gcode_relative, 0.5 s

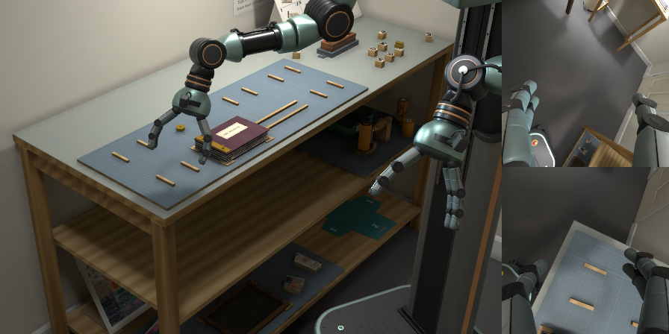R 601 -190 114, 43 26 -86, 76 -62 19, 106, tips 0 -62 146, 12 61 147, -12 61 147. L 381 410 281, 55 31 -77, 80 -44 40, 126, tips 0 75 145, 12 -74 147, -12 -74 147. Base. Camera 1074 1240 1008, -36 -77 -53, -91 41 1

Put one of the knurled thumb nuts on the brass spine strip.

T1 G91 G1 X-47.0 Y-124.8 Z3.1 A-37.0 B2.0 C31.3 S76.1
T1 M100 (thumb) 0.0 10.1 0.2
T1 M100 (index) 0.0 -16.3 0.0
T1 M100 (middle) 0.0 -17.5 0.0
T2 G91 G1 X-0.7 Y0.2 Z0.2
